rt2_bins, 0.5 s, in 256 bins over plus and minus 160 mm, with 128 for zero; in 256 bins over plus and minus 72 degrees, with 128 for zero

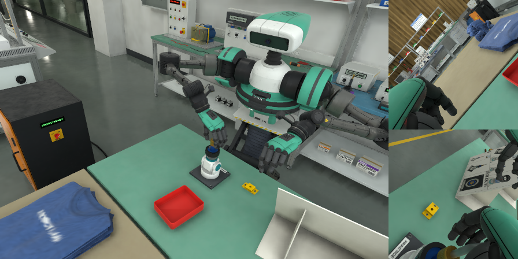R 419 -38 184, -1 -1 -100, -1 100 -1, 45, tips 15 17 124, 21 77 125, 3 77 125, -12 77 122, -27 79 110. L 490 209 227, 41 -1 -91, -85 37 -38, 19, tips 15 -23 124, 15 -71 125, 6 -43 74, -10 -40 66, -22 -40 59. Base. Camera 1130 367 763, -68 -48 -55, -60 80 5

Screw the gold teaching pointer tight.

0 128 128 128 128 128 128 171 128 133 128 127 121 128 129 123 128 128 121 128 128 124 128 128 128 128 128 128 128 204 128 128 128 128 128 128 128 128 128 128 128 128 128 128 128 128 128 128
